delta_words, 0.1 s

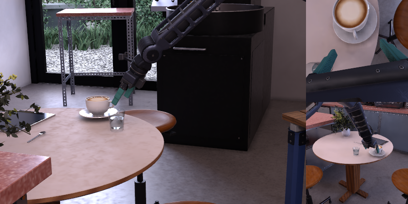R -128 488 1880, -50 85 17, 34 2 94, 108. Camera 572, 0 26 97, 100 2 0

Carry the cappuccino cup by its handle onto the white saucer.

R right 26 up 29 near 10 tipnear 2 ccw 1 tipright 1 open 2
